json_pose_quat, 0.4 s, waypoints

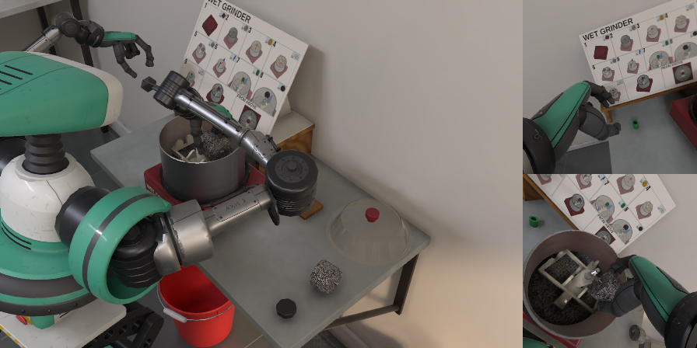R 472 -34 232, -2 -7 -100, 100 -5 -1, 60, tips 15 11 125, 23 88 125, 6 85 125, -11 42 56, -22 42 51. L 586 319 254, 15 -39 -91, -97 10 -20, 40, tips 15 -19 124, 24 -74 125, 7 -74 125, -10 -40 66, -22 -39 59. Base. Camera -284 -747 1050, 60 45 -67, 60 -80 0
{"right": {"position": [0.472, -0.034, 0.232], "rotation": [0.021, 0.723, 0.690, -0.031], "gripper": 0.060, "thumb": [0.015, 0.011, 0.125], "index": [0.023, 0.088, 0.125], "middle": [0.006, 0.085, 0.125], "ring": [-0.011, 0.042, 0.056], "little": [-0.022, 0.042, 0.051]}, "left": {"position": [0.586, 0.319, 0.254], "rotation": [0.074, 0.641, -0.737, 0.200], "gripper": 0.040, "thumb": [0.015, -0.019, 0.124], "index": [0.024, -0.074, 0.125], "middle": [0.007, -0.074, 0.125], "ring": [-0.010, -0.040, 0.066], "little": [-0.022, -0.039, 0.059]}, "base": [0.000, 0.000, 0.000]}

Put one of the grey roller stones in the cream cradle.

{"right": {"position": [0.472, -0.035, 0.222], "rotation": [0.023, 0.721, 0.692, -0.031], "gripper": 0.046, "thumb": [0.018, 0.058, 0.110], "index": [0.022, 0.064, 0.123], "middle": [0.005, 0.058, 0.118], "ring": [-0.010, 0.042, 0.056], "little": [-0.021, 0.041, 0.051]}, "left": {"position": [0.586, 0.320, 0.255], "index": [0.024, -0.075, 0.125]}}
